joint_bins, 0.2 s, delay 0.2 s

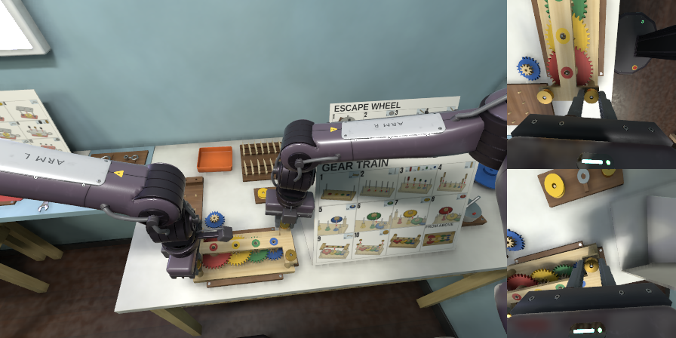R joints 95 34 -112 107 -70 -2 -7, 429 -124 95, 0 0 -100, -17 -99 0, 27. L joints 106 30 -125 125 -61 -3 -96, 344 112 96, 0 0 -100, -99 10 0, 27. Torso joints 819. Base. Head -6 49. Camera 134 -8 667, 65 -7 -75, -10 -99 0

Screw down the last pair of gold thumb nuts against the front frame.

127 128 129 128 128 128 134 96 128 128 128 128 128 128 123 96 128 128 128 128 128 128
